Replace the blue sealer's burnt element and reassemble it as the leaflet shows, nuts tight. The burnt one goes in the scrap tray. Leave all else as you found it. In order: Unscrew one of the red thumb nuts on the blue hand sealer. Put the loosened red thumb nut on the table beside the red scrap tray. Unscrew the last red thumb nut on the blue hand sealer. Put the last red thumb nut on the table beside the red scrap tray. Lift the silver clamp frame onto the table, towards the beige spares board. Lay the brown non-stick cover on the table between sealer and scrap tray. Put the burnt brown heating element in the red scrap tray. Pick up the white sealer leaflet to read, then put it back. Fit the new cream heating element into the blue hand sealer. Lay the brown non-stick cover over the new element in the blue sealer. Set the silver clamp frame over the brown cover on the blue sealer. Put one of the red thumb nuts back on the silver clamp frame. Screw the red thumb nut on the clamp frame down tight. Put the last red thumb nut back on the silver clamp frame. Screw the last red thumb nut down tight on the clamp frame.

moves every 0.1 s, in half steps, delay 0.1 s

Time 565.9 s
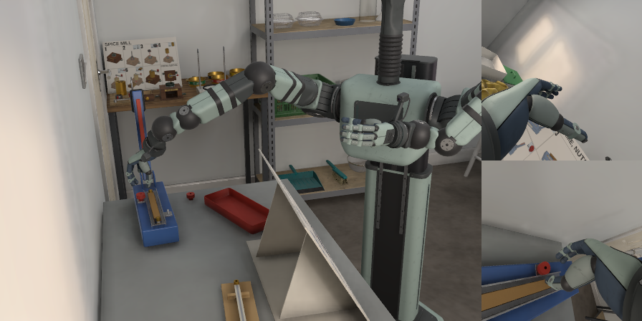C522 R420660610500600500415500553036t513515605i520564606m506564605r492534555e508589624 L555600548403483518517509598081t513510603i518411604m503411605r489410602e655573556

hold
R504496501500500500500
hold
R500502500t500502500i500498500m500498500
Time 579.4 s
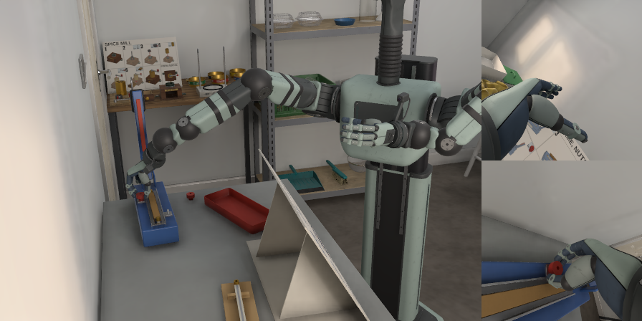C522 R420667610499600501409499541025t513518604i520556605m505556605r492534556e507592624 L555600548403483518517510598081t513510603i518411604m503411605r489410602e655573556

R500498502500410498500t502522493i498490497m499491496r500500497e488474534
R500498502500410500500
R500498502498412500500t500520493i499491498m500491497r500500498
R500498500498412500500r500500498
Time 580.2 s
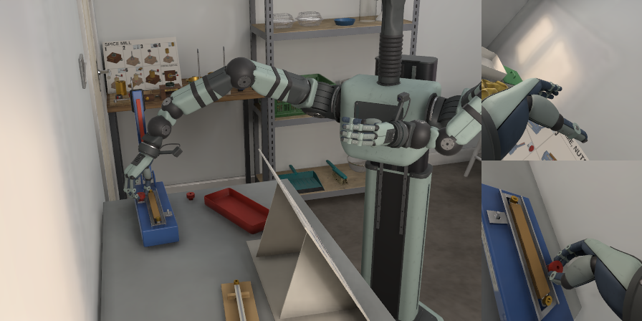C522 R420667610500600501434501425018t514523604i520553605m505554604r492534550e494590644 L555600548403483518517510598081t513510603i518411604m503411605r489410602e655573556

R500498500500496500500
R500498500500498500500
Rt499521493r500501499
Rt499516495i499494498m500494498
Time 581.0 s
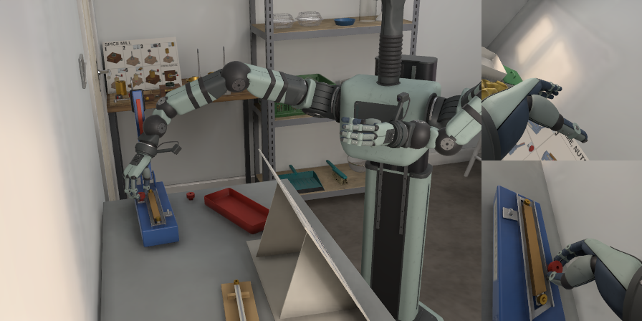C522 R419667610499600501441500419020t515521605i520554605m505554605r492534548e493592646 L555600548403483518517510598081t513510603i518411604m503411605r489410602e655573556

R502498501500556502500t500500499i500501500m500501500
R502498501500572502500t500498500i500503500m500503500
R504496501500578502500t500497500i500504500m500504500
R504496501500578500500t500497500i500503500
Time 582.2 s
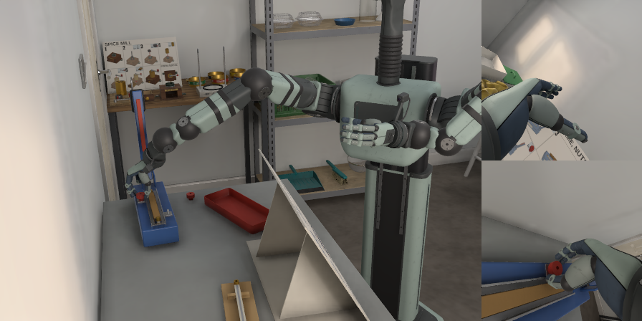C522 R420667610499600500413499549032t513517604i520561606m505562605r492533555e506593624 L555600548403483518517510598081t513510603i518411604m503411605r489410602e655573556

hold
hold
R500498502500498500500t500501501i499497500m500498500
R500498502500496500500t500505501i499493500m500495500
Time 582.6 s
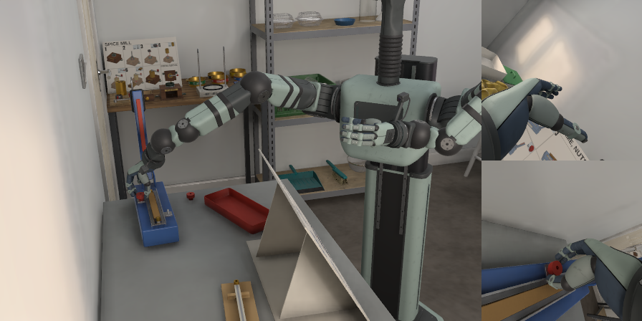C522 R420667610499600500416499554032t513517604i520561606m505561605r492533555e506595623 L555600548403483518517510598081t513510603i518411604m503411605r489410602e655573556

R500498502500496500500t500505500m500495500
R502498501500494500500t500506500i500495500m500495500
R502498501500482500500t500505499i500498499m500499499
R502498501500466500500t501512497i500496498m500497498r500501499
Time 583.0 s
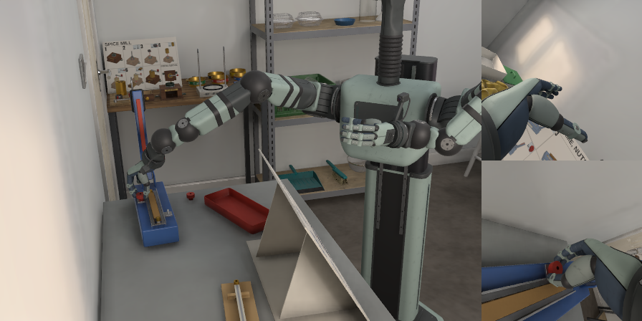C522 R420667610499600501414499550022t513520605i520554606m505556605r492533555e506594623 L555600548403483518517510598081t513510603i518411604m503411605r489410602e655573556

R500498502500442500500t501518494i499492497m499494497r500500497
R501498504500420500500t501521493i499491497m499493497e497466523
R501498504500410500500t501521493i499490497m500492497r500500498
R499496502500410498500r500500498
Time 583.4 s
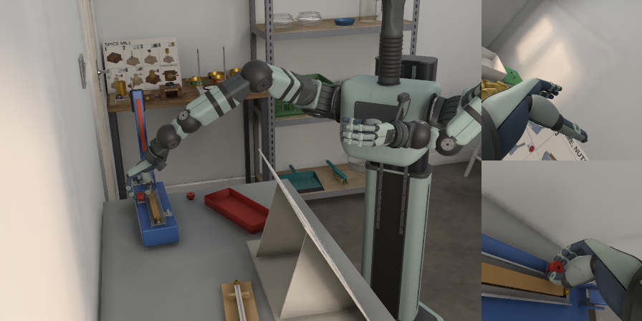C522 R420668609499600501400499506019t514523604i520554605m505555604r492533552e507588627 L555600548403483518517510598081t513510603i518411604m503411605r489410602e655573556

R499496502500410498500i498490497r500500498
R499496502498410500500r500500498
R499498502498406500500i498491497r500500498
R500498500500408500500
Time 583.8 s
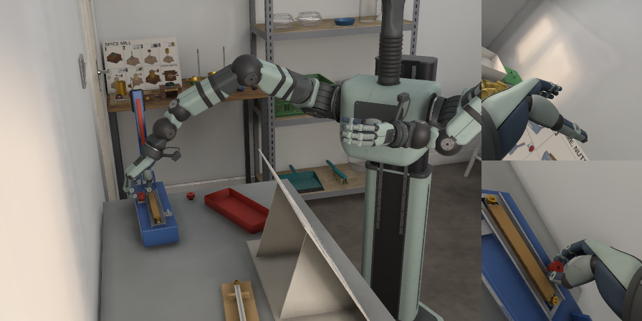C522 R420667610499600501417500444018t514523604i520553605m505554604r492534550e500586637 L555600548403483518517510598081t513510603i518411604m503411605r489410602e655573556

R499496502500438500500m499494498r500501498
hold
hold
Rt498521493r500501499
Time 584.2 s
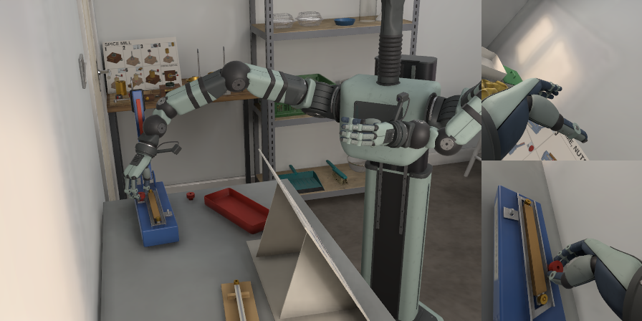C522 R420667610499600501442501418018t515522604i520553605m505554604r492535548e492592647 L555600548403483518517510598081t513510603i518411604m503411605r489410602e655573556

R502498501
hold
hold
hold
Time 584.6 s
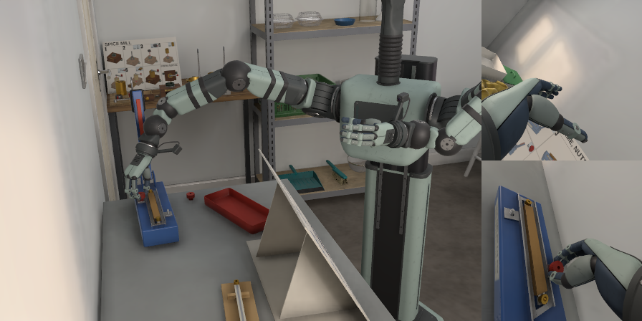C522 R420667610499600501442500418018t514523604i520553605m504554604r492535547e493592647 L555600548403483518517510598081t513510603i518411604m503411605r489410602e655573556

R502498501
Rt498520493m501493497r500501499
hold
hold
Rt499519493i499491497
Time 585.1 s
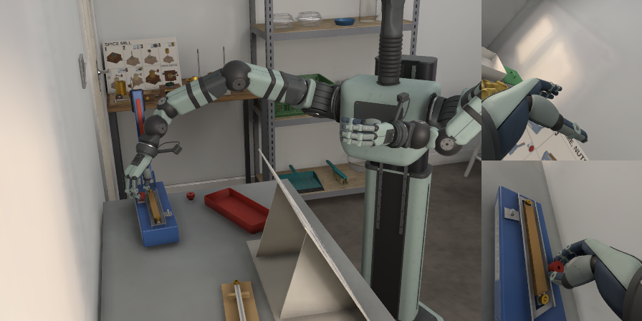C522 R420667610499600501442500419018t513523604i520553605m505555604r492536547e493591647 L555600548403483518517510598081t513510603i518411604m503411605r489410602e655573556

R499498502500502500500t500509498i499496499m500496499
R496498501500506500500t501500500i499500500m499500500
R498498500500518500500t501500500i500501500m500501500
R500498502500534500500t500501500i500501500
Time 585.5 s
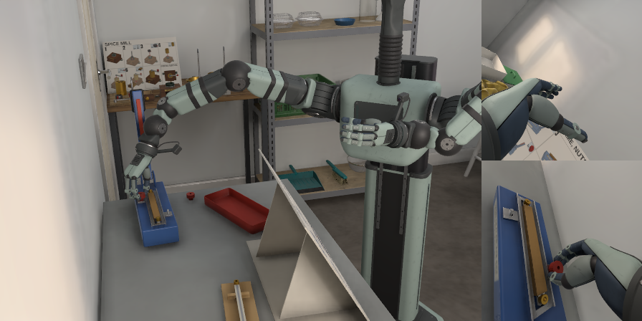C522 R420667610499600501441500420020t513521605i520554605m506555604r492536546e493592646 L555600548403483518517510598081t513510603i518411604m503411605r489410602e655573556

R502496501500554502500t499501500i500501500m500502500
R502498501500572502500t499500500i500502500m500502500
R502498501500578502500t500496499i500505500m500505500r500499501
R502498501500576500500i500505500r500499504
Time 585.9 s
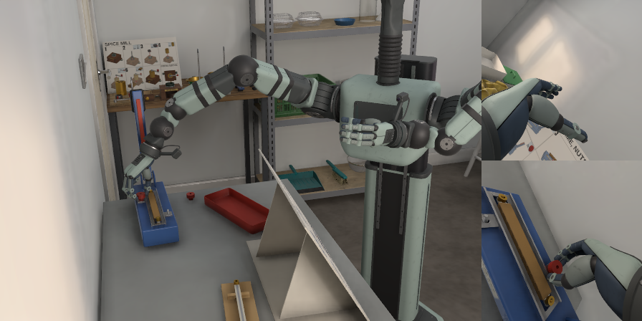C522 R419667610499600501416500447024t512520605i520556605m505557604r492536546e499586639 L555600548403483518517510598081t513510603i518411604m503411605r489410602e655573556

R502498501500578500500i500504500r500499504
R502498501500578502500t500499500m500501501r500499505
R502498501502580501500t500501500r500499505
R502498501502580501500r500499504
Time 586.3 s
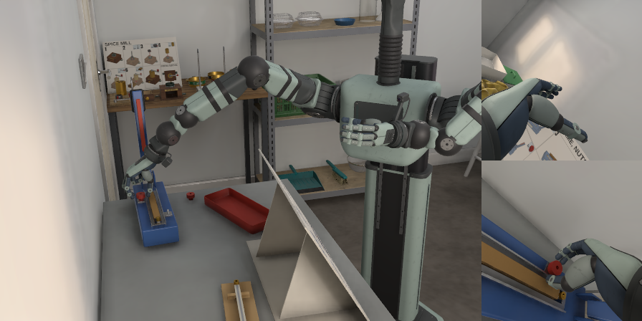C522 R419667610499600500400499500032t513516604i520561605m506561605r492535551e506586629 L555600548403483518517510598081t513510603i518411604m503411605r489410602e655573556

R502500501500570502500
R502500501500556502500r500500501
R503498503500532500500r500500501
R502498501500512500500
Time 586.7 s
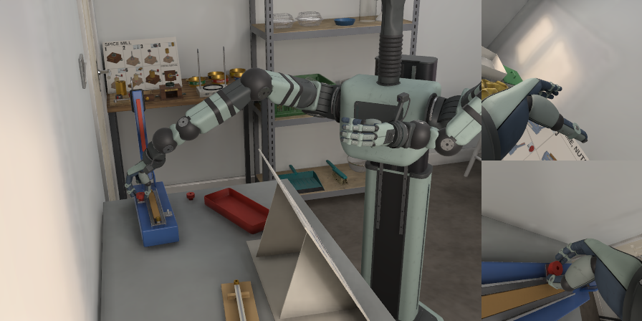C522 R420668610499600501413499549031t513517604i520561605m506561605r492534555e506594624 L555600548403483518517510598081t513510603i518411604m503411605r489410602e655573556

hold
hold
R502498501500498500500i500499500m500498500
Rt500504500i500496500m500495500
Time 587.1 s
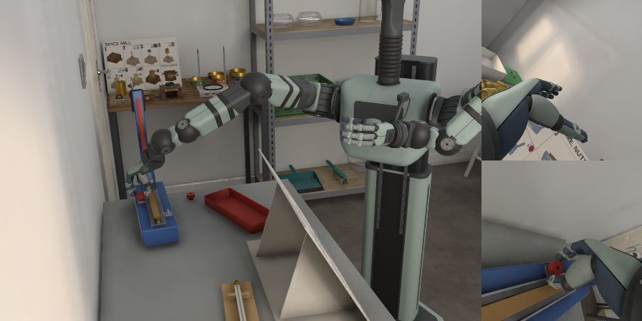C522 R420668610499600501416499554031t513517604i520561605m506561605r492534555e506595623 L555600548403483518517510598081t513510603i518411604m503411605r489410602e655573556

R500498502500496500500m500495500
R500498502500492500500i500496500m500495500
R502498501500482500500t500499500m500499500
R502498501500466500500t500505499m500498499r500500499
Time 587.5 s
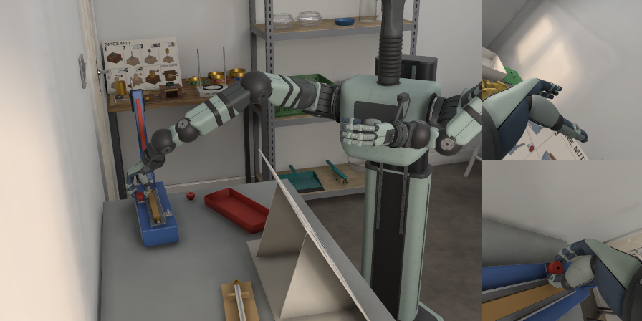C522 R420668610499600501413499550024t513519604i520557605m506555605r492534555e506594623 L555600548403483518517510598081t513510603i518411604m503411605r489410602e655573556

R502498501500442500500t501513498i499496499m499495498r500500498
R500496502500420498500t502520495i499492498m499491497r500500497
R500496502498410499500t501516496i499494498m500493497e486472536
R500498502498410500500t500516495i499493498m500492497r500500498
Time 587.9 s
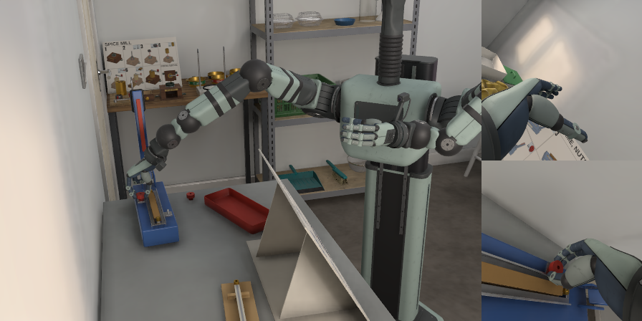C522 R420667610500600501400500506019t514523604i520554605m505554605r492534553e506587627 L555600548403483518517510598081t513510603i518411604m503411605r489410602e655573556

R500498502498412500500t499519494i499493498m500491497r500500498
R500496500500412500500t499520493i499492497m500491496r500500498
R500496500500406498500r500500498
R500498500500406498500r500500498
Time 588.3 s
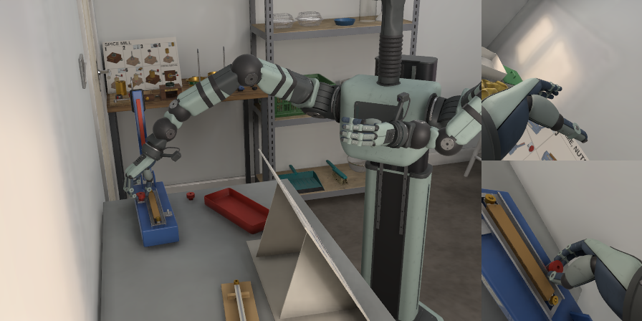C522 R419667610499600501417500445018t514523604i520554604m505553605r492534551e500586637 L555600548403483518517510598081t513510603i518411604m503411605r489410602e655573556

R500496502498438500500
Ri499493498r500501498
R502496500500496500500
hold
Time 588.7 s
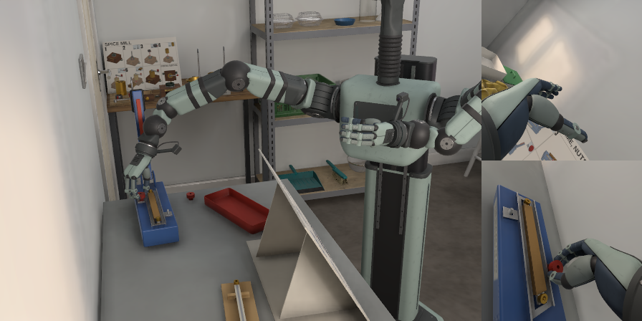C522 R419667610499600501442500419018t514523604i520554604m505553604r492535548e493592647 L555600548403483518517510598081t513510603i518411604m503411605r489410602e655573556

hold
Rt498515495i499494498m500493497r500501499
R500496500500506502500t499505499i500498500m500498500r500501500
R500496500500518502500t500499500i500501500m500501500r500500501
R500496500500534500500r500499501
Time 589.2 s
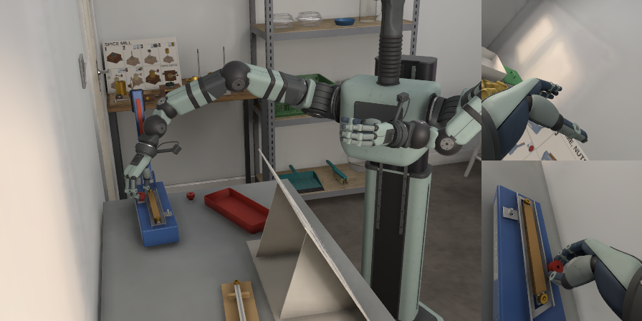C522 R419667610499600501441500419019t514522604i520554605m505553605r492536547e493592647 L555600548403483518517510598081t513510603i518411604m503411605r489410602e655573556

R502498501500556500500i500501500m500501500r500499500
R502498501500572502500t500501500i500501500m500501500
R504496501500578502500t500498500i500503500m500503500
R504498499500576500500t501497500i500504500m500504500
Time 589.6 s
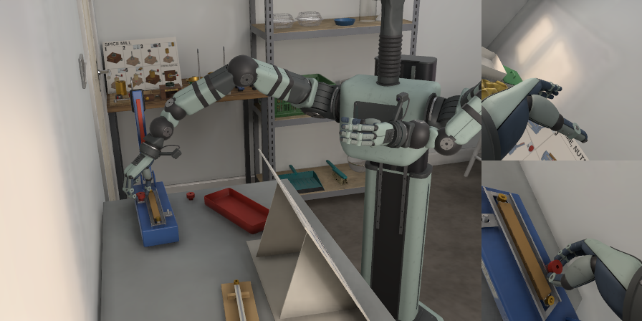C522 R419667610499600501416500446023t513520604i520555605m505555605r492535548e499586639 L555600549403483518517510598081t513510603i518411604m503411605r489410602e655573556

R502498501500578500500t501497499i500502500
R503500503502580501500t500499500i500502500m500503500r500499503
R503498503502580501500t499500500i500502500m500503500r500499505
R502498501500578502500r500499505
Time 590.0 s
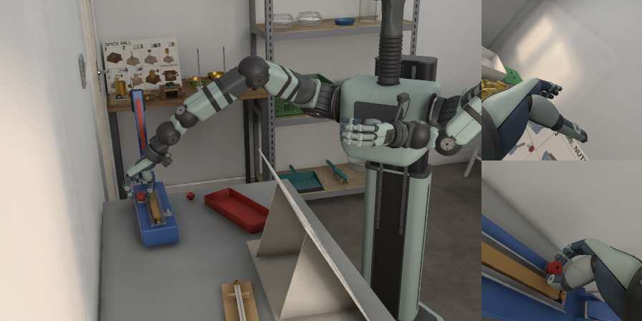C522 R419667610499600500400499500029t514517604i520559605m505559605r492534548e506586629 L555600548403483518517510598081t513510603i518411604m503411605r489410602e655573556

R502498501500570502500r500500504
R502500501500556502500t499500500r500500503
R502500501500532500500
R502498501500512500500
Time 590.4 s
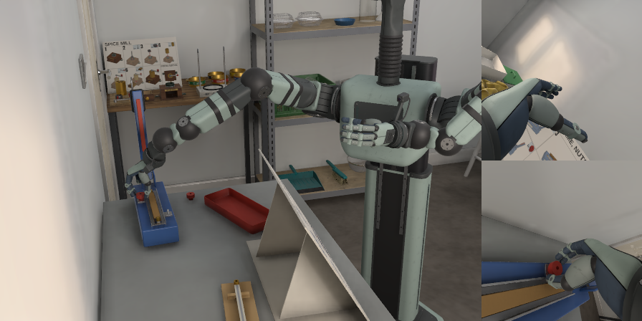C522 R420667610499600501413499549031t513517604i520560605m505561605r492534554e506593624 L555600548403483518517510598081t513510603i518411604m503411605r489410602e655573556

Ri500501500
hold
Rt500502500i500500501m500499500
R502498501500498500500t500505500i500497500m500496500
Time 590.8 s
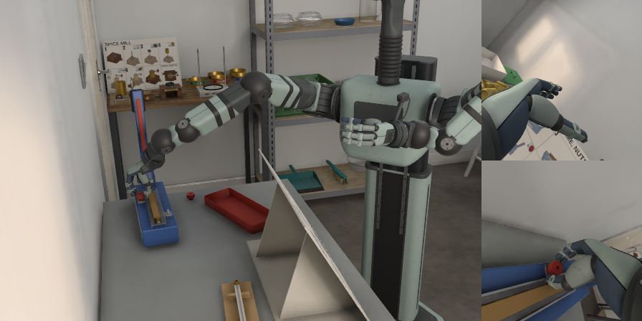C522 R420667610499600501416499554032t513517604i520561605m505561605r492534555e506595623 L555600548403483518517510598081t513510603i518411604m503411605r489410602e655573556

Ri500496500
R500498502500496500500t500504500i500495500m500496500
R500498502500492500500t500499500i500496500m500496500
R501498504500482500500t500501500i499500500m500501500
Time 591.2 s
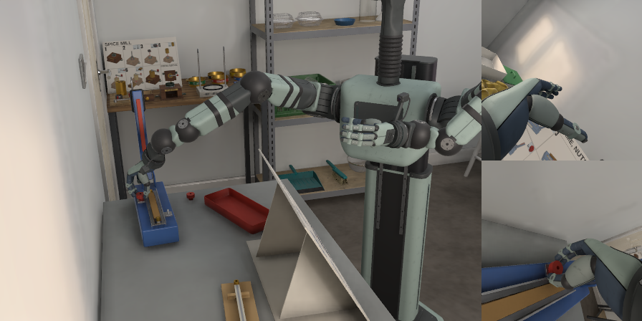C522 R420667610499600501415499552024t513520604i520557605m505557605r492534555e506594623 L555600548403483518517510598081t513510603i518411604m503411605r489410602e655573556

R503500503500466500500t500507499i499499500m500499500
R502498501500442500500t501515496i499496498m500496498r500500498
R502498501500422498500t502522493i499491497m499491496e496466526
R500498502500412498500t501521493r500500497
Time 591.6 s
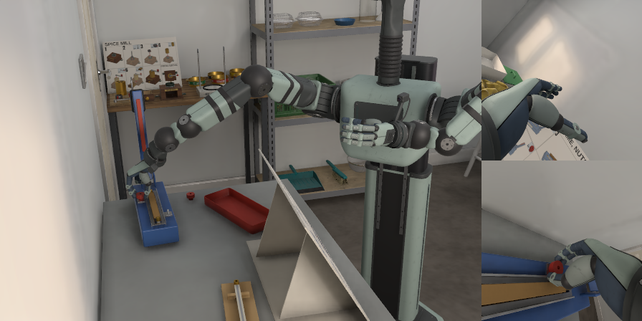C522 R420667609499600501404499529021t513522604i519555605m505555605r492534555e507589626 L555600548403483518517510598081t513510603i518411604m503411605r489410602e655573556

R499496502498410500500t500521493i499491498m500491497
R499496502498410500500r500500498
R498496500500410500500r500500498
R500498500500406500500r500500498
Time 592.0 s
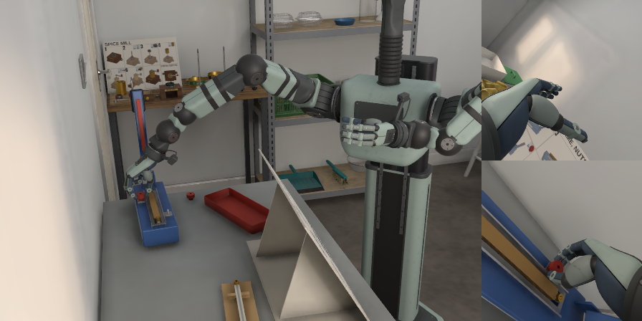C522 R420667610499600501406500466018t514523604i519554605m505554604r492534552e503585635 L555600548403483518517510598081t513510603i518411604m503411605r489410602e655573556

R500498500498408500500
R500498500498438500500r500500498
R500498500500474500500
R500496500500494500500
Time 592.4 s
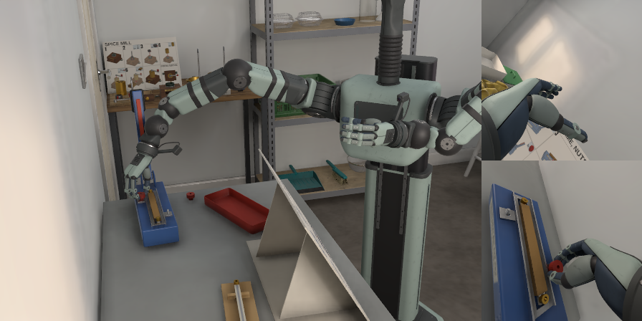C522 R419667610499600501440500420018t515523604i519554605m505554604r492534549e493591647 L555600549403483518517510598081t513510603i518411604m503411605r489410602e655573556

Rt498521492m500493497r500501499
Rt498516495i499494498m500495498
R500498500500502500500t499506499i500498500m500498500
R500498500500506500500t500499500i500501500m499500500r500499501
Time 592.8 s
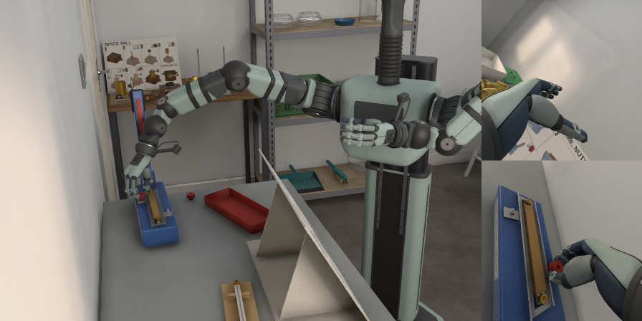C522 R419667610499600501442500418018t515523604i519554605m506554604r492534548e492592648 L555600548403483518517510598081t513510603i518411604m503411605r489410602e655573556

R500498500500518500500m500501500
R502498500500534500500i500501500
R502496501500556502500t500500499i500501500m500501500
R502496501500572502500t500498500i500503500m500503500
